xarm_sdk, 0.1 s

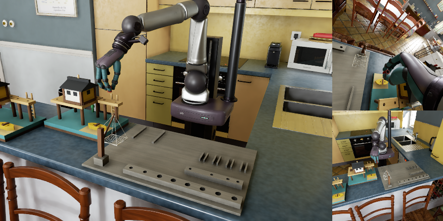R 548 -168 218, 1 0 -100, 93 -37 0, 6, tips 15 36 124, 24 56 126, 6 59 125, -10 43 56, -22 42 51. Base. Camera 1315 393 496, -85 -37 -36, -41 91 3
arm.set_servo_cartesian([548.0, -168.1, 218.3, 179.8, -0.3, 68.3])
arm.set_gripper_position(55)
arm.move_thumb(14.7, 36.4, 124.1)
arm.move_index(23.9, 55.9, 125.6)
arm.move_middle(5.8, 59.2, 124.6)
arm.move_ring(-10.0, 42.5, 55.9)
arm.move_little(-21.8, 41.7, 50.6)
base.move(0.0, 0.0, 0.0)

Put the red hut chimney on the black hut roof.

arm.set_servo_cartesian([528.5, -243.6, 246.6, 179.9, 0.2, 64.8])
arm.set_gripper_position(0)
arm.move_thumb(15.9, 47.3, 120.8)
arm.move_index(22.5, 49.6, 123.4)
arm.move_middle(5.7, 53.8, 122.3)
arm.move_ring(-10.1, 42.8, 55.6)
arm.move_little(-21.3, 41.3, 51.4)
base.move(-0.2, 0.0, 0.0)
